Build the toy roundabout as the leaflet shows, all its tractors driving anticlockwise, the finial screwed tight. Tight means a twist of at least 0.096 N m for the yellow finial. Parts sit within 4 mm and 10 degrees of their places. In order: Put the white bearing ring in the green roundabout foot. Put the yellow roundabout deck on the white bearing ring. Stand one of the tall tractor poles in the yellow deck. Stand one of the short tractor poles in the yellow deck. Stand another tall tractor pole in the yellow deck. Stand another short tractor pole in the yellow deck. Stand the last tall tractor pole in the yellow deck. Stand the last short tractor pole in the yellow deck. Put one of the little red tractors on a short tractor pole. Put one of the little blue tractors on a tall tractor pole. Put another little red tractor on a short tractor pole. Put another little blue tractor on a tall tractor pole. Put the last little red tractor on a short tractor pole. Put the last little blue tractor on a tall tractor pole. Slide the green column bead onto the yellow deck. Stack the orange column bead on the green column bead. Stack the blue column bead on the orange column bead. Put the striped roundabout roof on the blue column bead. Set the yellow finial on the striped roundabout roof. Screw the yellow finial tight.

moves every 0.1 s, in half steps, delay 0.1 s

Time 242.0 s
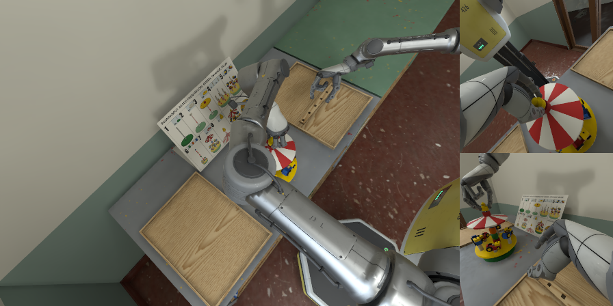C563 R564710412470575442405483527028t513520634i517581636m507547580r489543571e682652405 L511690355501600501459500591020t516468634i525432635m507431635r489454560e497616298

L502498496499606503500t500481494m500508497e532470525
L502498496499602503500t500481494e525466518
L504498495499584503500t500481494e518466510
L503500493499562503500t500481494e496506498
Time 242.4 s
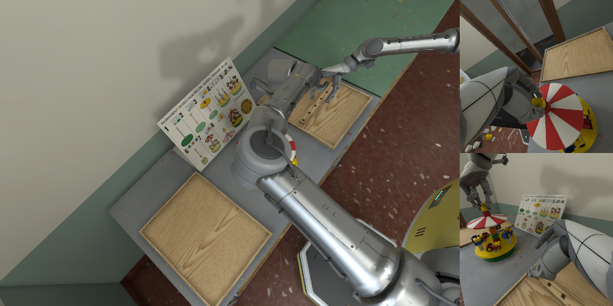C563 R564710412469575442405483527028t513520634i517581636m507547580r489543571e682652405 L511690356501600500532500595020t515468634i525432635m507431635r489454560e501608301

L501498495501534502500t500481494
L501498495500512500500t500481494
Lt500481494
Lt500481494e503508505
